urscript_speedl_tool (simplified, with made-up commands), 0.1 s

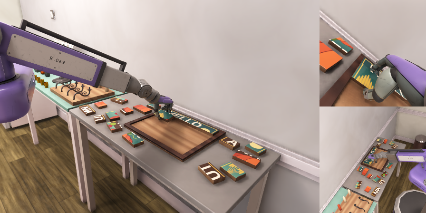R 34 496 1052, 16 98 14, 71 -22 67, 49, tips 15 13 122, 24 77 123, 7 77 123, -8 27 65, -17 31 56. Base. Camera 1258, 1 40 92, 100 -2 0

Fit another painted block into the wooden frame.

speedl(in_tool([0.000, 0.000, 0.000, 0.00, 0.00, 0.00]), a=5)
rq_move(109)
set_thumb([-0.001, -0.025, 0.000])
set_index([0.000, 0.022, 0.000])
set_middle([0.000, 0.022, 0.000])
set_ring([0.000, 0.000, 0.000])
set_little([0.000, 0.000, 0.000])
set_base([0.000, 0.000, 0.00])
